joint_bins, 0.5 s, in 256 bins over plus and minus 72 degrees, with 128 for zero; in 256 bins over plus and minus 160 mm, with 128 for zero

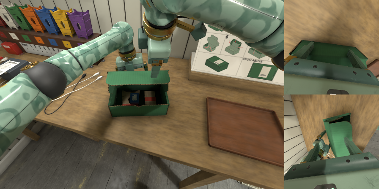R joints 104 18 -73 104 125 -132 38, 493 -35 246, 37 1 -93, -93 -4 -37, 80. L joints 88 4 -73 48 115 -109 -102, 610 34 66, -5 -17 -98, 3 -98 17, 110. Torso joints 296. Base. Head 0 49. Camera 161 0 469, 66 0 -75, 0 -100 0

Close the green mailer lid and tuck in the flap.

119 131 124 138 117 133 131 185 128 128 128 127 128 128 129 255 128 128 128 128 128 128
